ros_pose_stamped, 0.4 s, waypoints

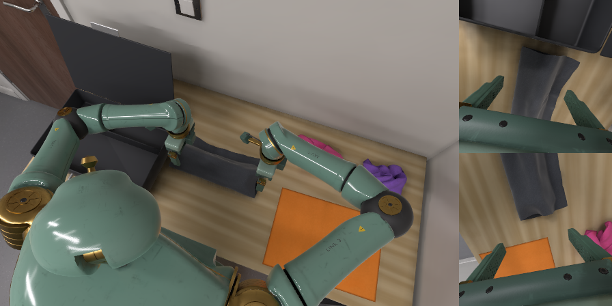R 441 -174 957, 0 0 -100, 100 0 0, 110. L 439 106 915, 1 -1 -100, 100 0 1, 107. Base. Camera 76 -176 1838, 39 13 -91, 36 -93 2
right_pose: {position: {x: 0.4410, y: -0.1743, z: 0.9573}, orientation: {x: -0.706, y: -0.708, z: 0.002, w: 0.000}}
right_gripper: {position: 0.1097}
left_pose: {position: {x: 0.4391, y: 0.1055, z: 0.9151}, orientation: {x: 0.707, y: 0.707, z: -0.002, w: 0.006}}
left_gripper: {position: 0.1067}
base: {forward: 0.0000, left: 0.0000, turn_left: 0.000}

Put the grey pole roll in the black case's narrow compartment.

right_pose: {position: {x: 0.4420, y: -0.1419, z: 0.9129}, orientation: {x: -0.706, y: -0.709, z: -0.001, w: 0.000}}
left_pose: {position: {x: 0.4407, y: 0.1377, z: 0.9136}, orientation: {x: 0.707, y: 0.707, z: 0.000, w: 0.004}}
left_gripper: {position: 0.1100}
